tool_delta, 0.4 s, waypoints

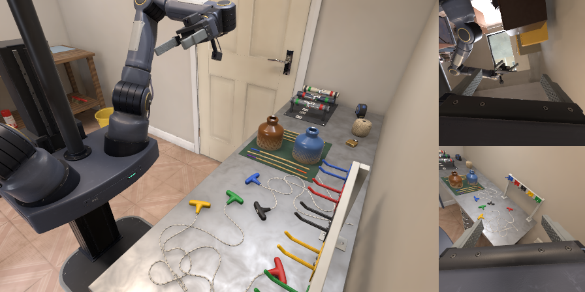R -407 127 344, 92 38 4, 20 -38 -91, 110. L -117 142 648, -60 23 -76, 70 -29 -65, 110. Base. Camera 601, 1 56 83, 100 -2 0

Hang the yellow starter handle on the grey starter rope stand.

R500499498500500500500 L499498501500500500500 B500500501
